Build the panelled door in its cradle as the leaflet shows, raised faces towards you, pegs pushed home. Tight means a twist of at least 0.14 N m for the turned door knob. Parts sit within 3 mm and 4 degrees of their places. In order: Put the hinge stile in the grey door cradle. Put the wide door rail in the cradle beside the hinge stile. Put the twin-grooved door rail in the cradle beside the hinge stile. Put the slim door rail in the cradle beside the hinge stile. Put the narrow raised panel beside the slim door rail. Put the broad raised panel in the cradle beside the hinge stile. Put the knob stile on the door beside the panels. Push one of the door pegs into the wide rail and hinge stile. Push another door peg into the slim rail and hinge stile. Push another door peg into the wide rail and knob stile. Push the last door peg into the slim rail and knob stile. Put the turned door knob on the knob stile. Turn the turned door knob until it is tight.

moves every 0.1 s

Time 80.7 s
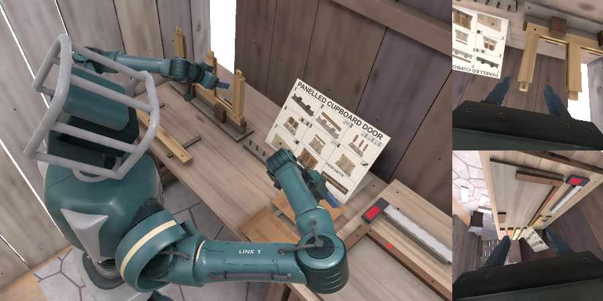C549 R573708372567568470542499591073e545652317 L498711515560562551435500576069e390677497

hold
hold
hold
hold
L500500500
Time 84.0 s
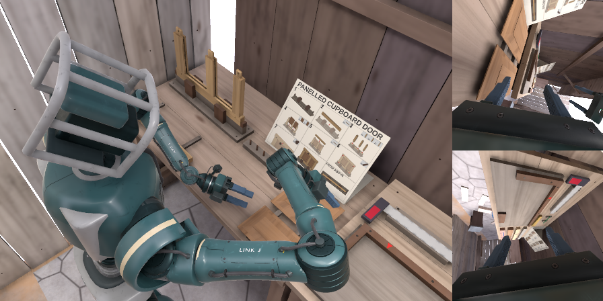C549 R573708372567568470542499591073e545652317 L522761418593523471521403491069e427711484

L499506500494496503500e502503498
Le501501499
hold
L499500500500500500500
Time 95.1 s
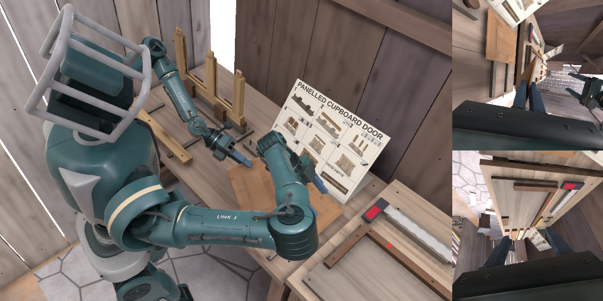C549 R566708385564568464550499586073e533652331 L522738438580536452517410461008e438679514

B513532482
B511529484
B509525486
B507520489
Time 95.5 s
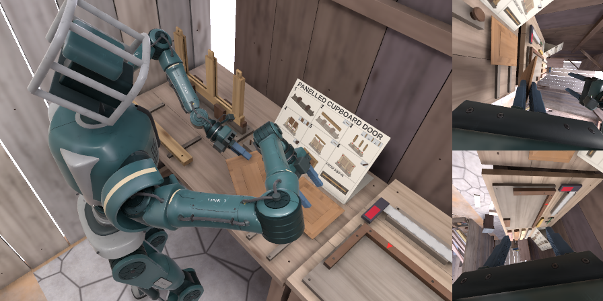C549 R563708391562568461554499584073e528652339 L521738446578536449515410460008e442679526

B505514492
B503507496
hold
hold
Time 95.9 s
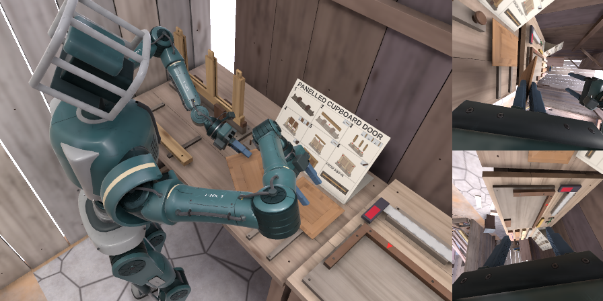C549 R563709392561568460555499583073e526652341 L521738448577536448515410460008e443679530

hold
hold
hold
R497500506502497500500 L497495506502503500500
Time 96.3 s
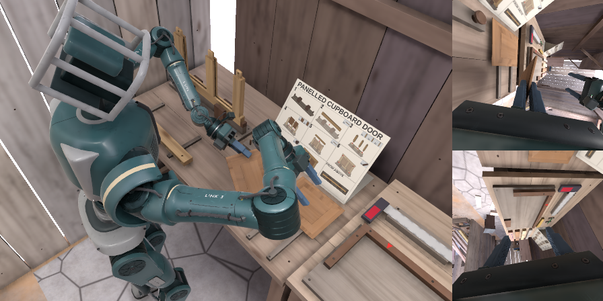C549 R563709392562568461555499584073e526652341 L521738447577536447515410460008e443679530

R494500513504494500500 L493490513505506501500
R489499524507490500500 L487481525509511502500
R485499535509485501500 L482475534513516503500
R482499541511482501500 L479470541515519503500
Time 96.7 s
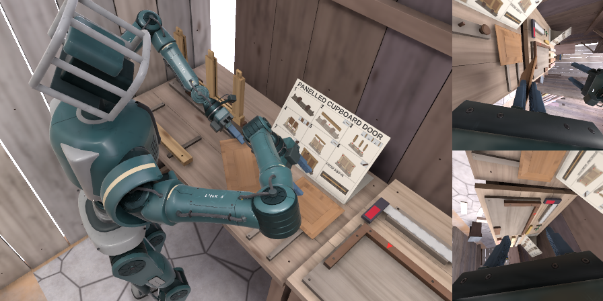C549 R558708404567572480539489591073e527652342 L515729459565548441509418444008e434667535

R480499543512481501500 L477469543516520503500
R480498543513481501500 L477468544517520503500
R480498543513481501500e501500503 L478468545517520503500
R479498543513481501500e501500504 L479467545516520503500
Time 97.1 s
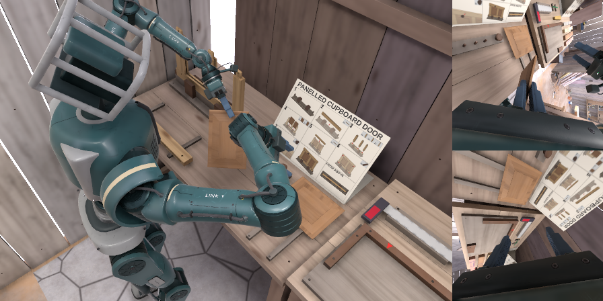C549 R549708422567573512514473595073e527652343 L506716478544565439492435425008e417654538

R479498543512481501500 L481466546515519502500
R479498543512481502500 L484464547514518499500
R480498542512481503500 L488462547513517497500
R480498541511480504500 L491460546512516495500
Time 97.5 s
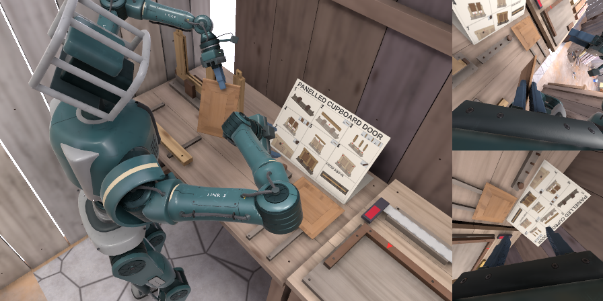C549 R541707440558570542489457589073e528654346 L499701497530577444471452418008e409650538

R481497541511480505500e503506505 L494458546511515493500e493490497
R481497540511480505500e503507506 L496457547510514491500
R481497539510480506500e503506507 L498456547509514490500
R481498539509480506500 L499456547509514490500
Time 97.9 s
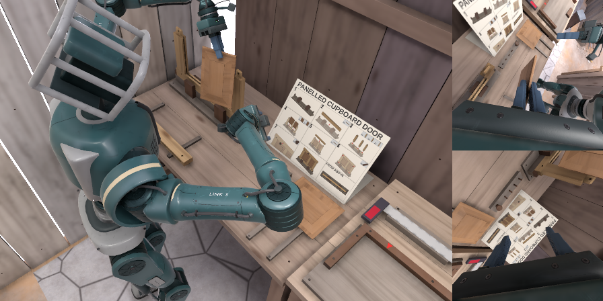C549 R532705457536566565468443576073e530657349 L497683517529581449448469420008e407647537

R481497539509480506500 L499456546509514490500
R481497536509481506500 L499457544508513490500
R483497533509483506500 L500460541507512490500
R487498525507487505500 L500470531506510493500
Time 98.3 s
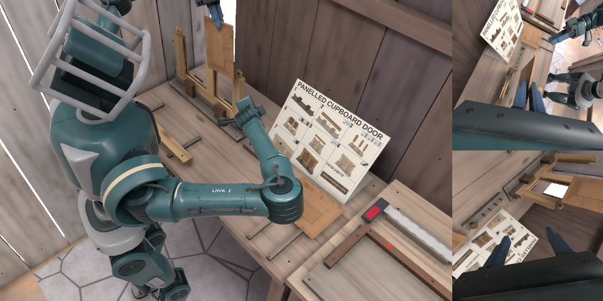C549 R525704472512560579455432558073e532660355 L497666535532582453431486429008e412644535

R492499516504491503500 L501481520504506495500
R497499507 L501491509502503498500
R499499502501499501500
hold
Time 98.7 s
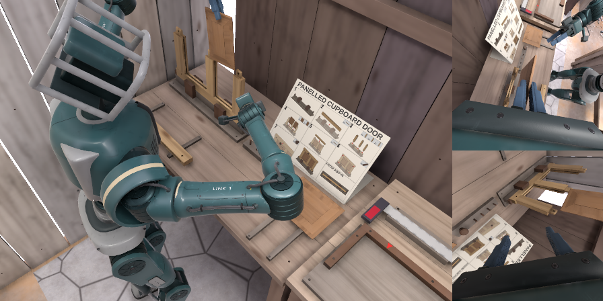C549 R523704475506558581454429553073e532661357 L497663539532583454428489431008e416642533

hold
L500499500
hold
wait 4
L503499503502501501500
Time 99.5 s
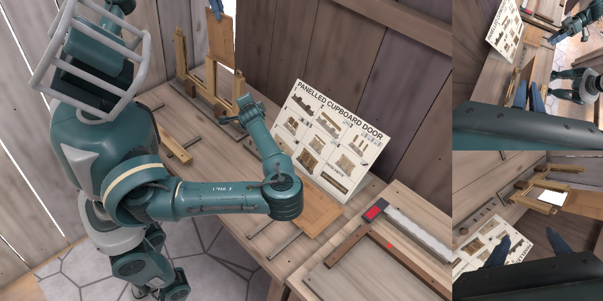C549 R523704475506558582454429553073e532661357 L497663539532583454428489431008e416642533

L507499506503502502500
L512500509505503504500
L514500510506503505500
L510501507
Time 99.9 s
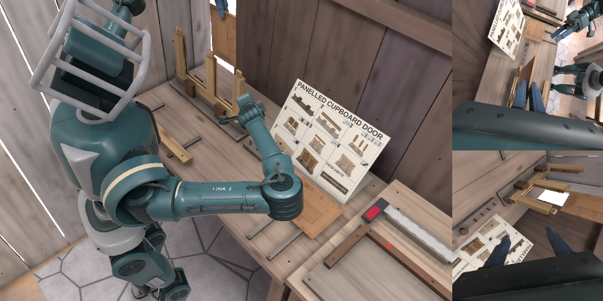C549 R523704475506558582454429553073e532661357 L501662542526587458426490433008e426640529

L504502503502501501500
R499500500 L500502501
hold
hold
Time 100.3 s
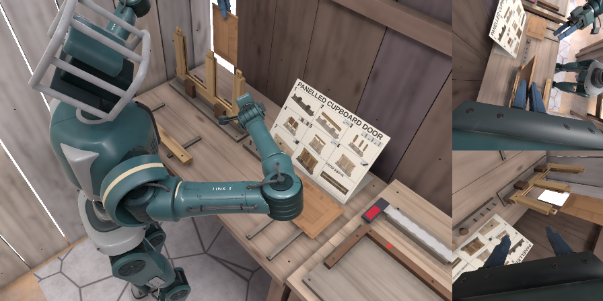C549 R523704475506558582454429553073e532661357 L502663543525588460426490434008e429641528

hold
hold
hold
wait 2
L500501501501500501500
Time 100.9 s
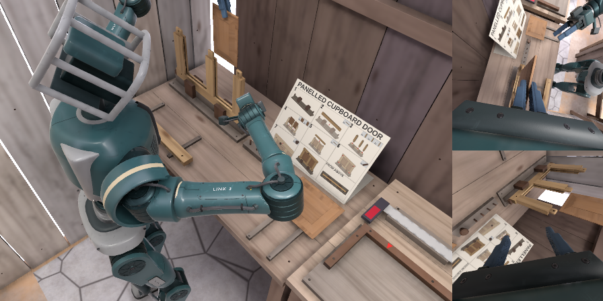C549 R523704475506558582454429553073e532661357 L503663543524588460426490434008e429641528

L500502501
hold
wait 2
L500501500
L500503500
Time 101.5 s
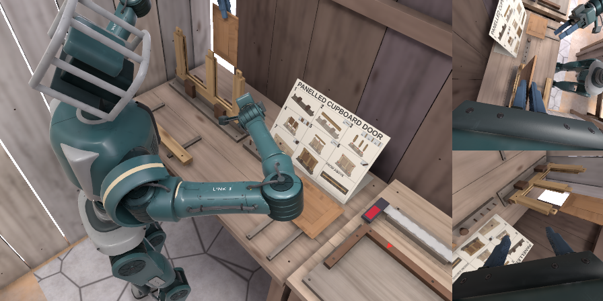C549 R523704475506558582454429553073e532661357 L503664543524589460426490434008e429641528

L500505500
L500505500
L500505500
L500505500
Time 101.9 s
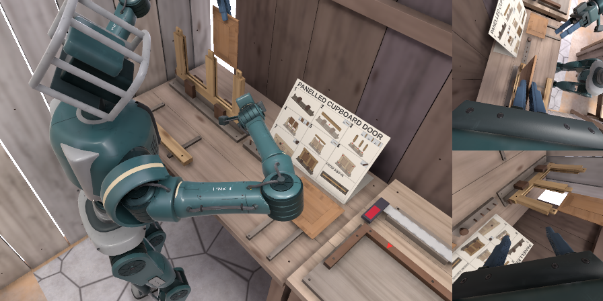C549 R523704475506558582454429553073e532661357 L503666543524589460426490434008e428642529

L499505500
L499505500
L500505500
L500505500
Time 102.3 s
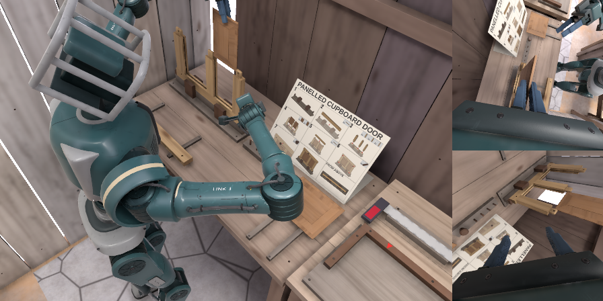C549 R523704475506558582454429553073e532661357 L503669543524589460426490434008e427642530

L500505500
L500505500
L500505500
L500505500
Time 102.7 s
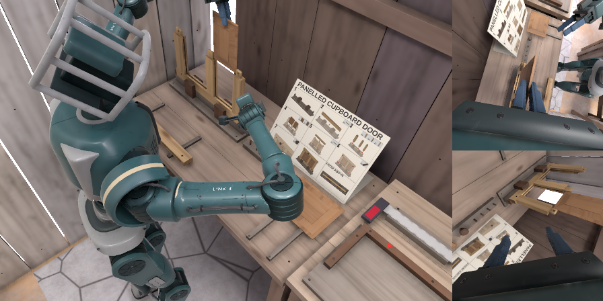C549 R523704475506558582454429553073e532661357 L503671543524589460426490434008e426643531

L500505500
L500505500
L500507500
L501500500
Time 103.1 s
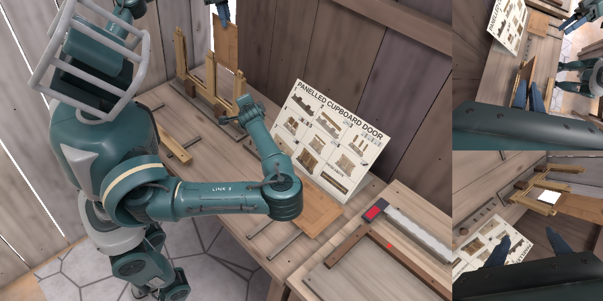C549 R523704475506558582454429553073e532661357 L502672543524589460426491434008e425644532

hold
hold
hold
hold
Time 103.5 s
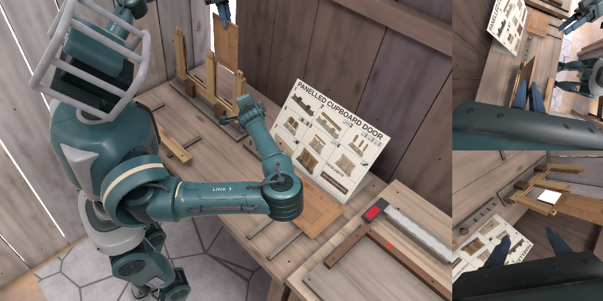C549 R523704475506558582454429553073e532661357 L503672543524589460426490434008e426644531

L500497500
L500494500
L500492500
L499493500
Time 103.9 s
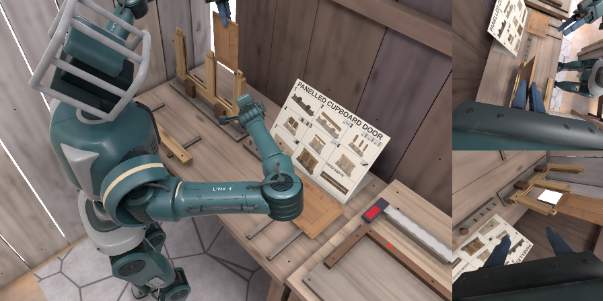C549 R523704475506558582454429553073e532661357 L503670544524589460426490434008e426643531

L500496500
L500498500
hold
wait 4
L501501498501500501500
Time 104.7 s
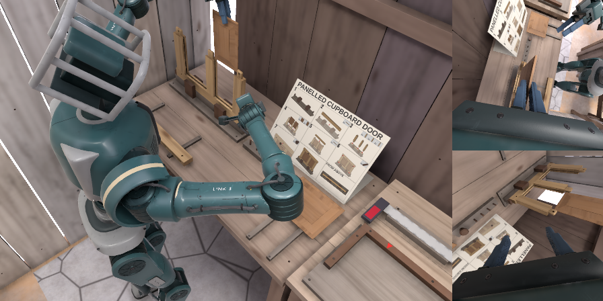C549 R523704475506558582454429553073e532661357 L503669544524589461426490434008e427643530

L501503496503500503500
hold
hold
hold
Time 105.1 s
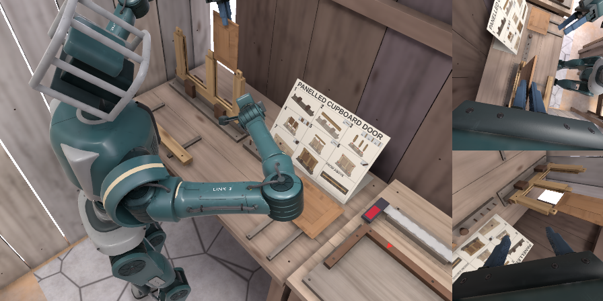C549 R523704475506558582454429553073e532661357 L503670542521590463426490433008e427642530

hold
hold
hold
L500501500
L500502500
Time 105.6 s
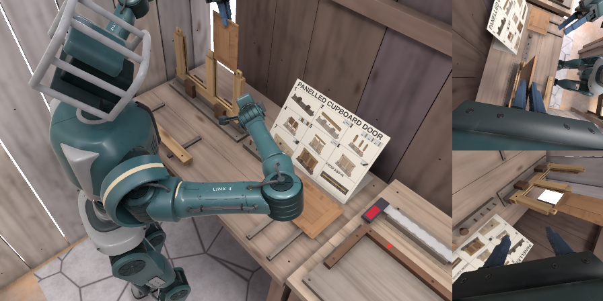C549 R523704475506558582454429553073e532661357 L503670543521590463426490433008e427642530

hold
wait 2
L500501500
L500503500
L500505501
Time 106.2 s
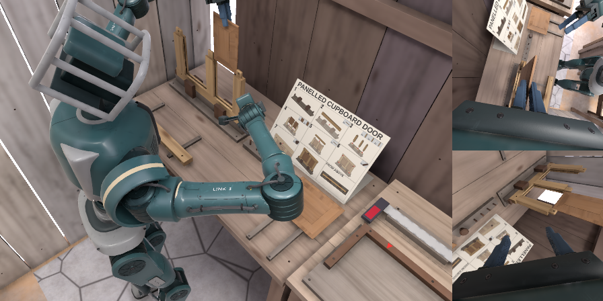C549 R523704475506558582454429553073e532661357 L503671543521590463426490433008e427643530

L500505501
L500505500
L500505499
L500505499
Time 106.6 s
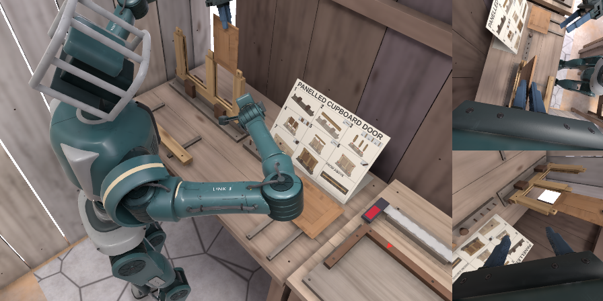C549 R523704475506558582454429553073e532661357 L503674543521590463426490433008e426644531

L500505500
L500504500
hold
hold
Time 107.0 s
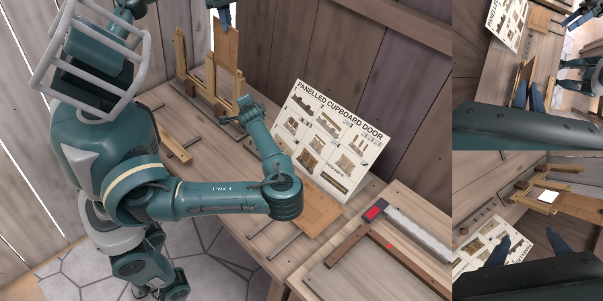C549 R523704475506558582454429553073e532661357 L503676543521590463426490433008e425645532

hold
L500504500
L500511500
L500516501
L499517501
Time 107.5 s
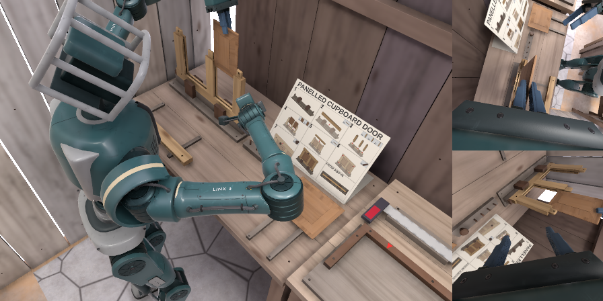C549 R523704475506558582454429553073e532661357 L503680543521590463426490433008e424646533

L500517500
L500518500
L500518500
L500517500
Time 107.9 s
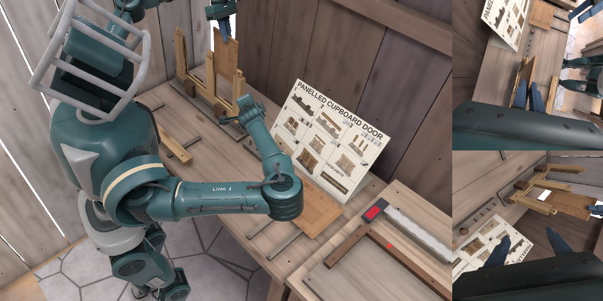C549 R523704475506558582454429553073e532661357 L503687543521590463426490434008e423649535

L500517500
L499517500
L500517500
L500517500
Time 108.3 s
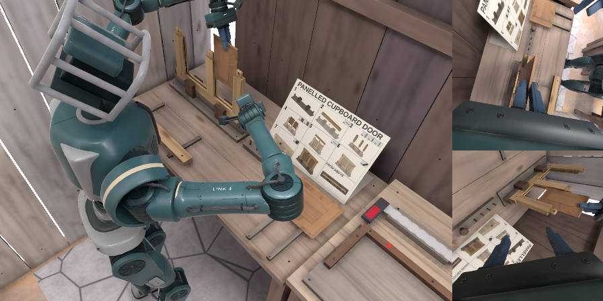C549 R523704475506558582454429553073e532661357 L503695543522590463426490434008e421652536

L500518500
L499518501
L500517501
L500517500
